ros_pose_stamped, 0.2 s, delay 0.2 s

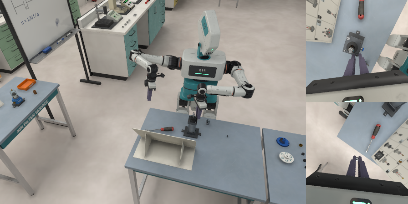R 375 -373 261, 6 -12 -99, 92 40 0, 9. L 404 6 163, 0 0 -100, -92 -39 0, 14. Base. Camera 1636 -54 1348, -74 -17 -65, -20 98 -3
right_pose: {position: {x: 0.3747, y: -0.3728, z: 0.2605}, orientation: {x: 0.547, y: 0.834, z: -0.037, w: 0.058}}
right_gripper: {position: 0.0090}
left_pose: {position: {x: 0.4039, y: 0.0056, z: 0.1628}, orientation: {x: -0.834, y: 0.551, z: 0.000, w: 0.001}}
left_gripper: {position: 0.0141}
base: {forward: 0.0000, left: 0.0000, turn_left: 0.000}

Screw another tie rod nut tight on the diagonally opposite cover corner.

right_pose: {position: {x: 0.3748, y: -0.3728, z: 0.2605}, orientation: {x: 0.547, y: 0.834, z: -0.037, w: 0.058}}
right_gripper: {position: 0.0004}
left_pose: {position: {x: 0.3992, y: -0.0008, z: 0.1626}, orientation: {x: -0.994, y: 0.106, z: 0.001, w: 0.001}}
